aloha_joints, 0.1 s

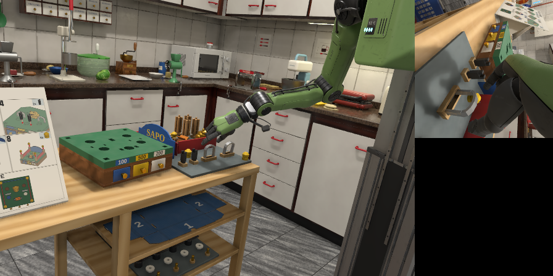R joints -26 34 109 -34 -15, 397 -371 885, 32 -56 -76, 87 50 0, 41, tips 15 8 125, 15 85 126, 6 44 75, -10 40 66. Torso joints 839. Base. Camera 726 715 1225, -26 -92 -28, -96 24 12
[-0.445, 0.596, 1.903, -0.594, -0.255, 0.43, 0.015, 0.008, 0.125, 0.015, 0.085, 0.126, 0.006, 0.044, 0.075, -0.010, 0.040, 0.066, 0.839, 0.000, 0.000, 0.000]

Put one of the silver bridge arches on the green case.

[-0.421, 0.548, 1.833, -0.556, -0.302, 0.43, 0.015, 0.008, 0.125, 0.015, 0.085, 0.126, 0.006, 0.043, 0.074, -0.010, 0.040, 0.066, 0.839, 0.000, 0.000, 0.000]
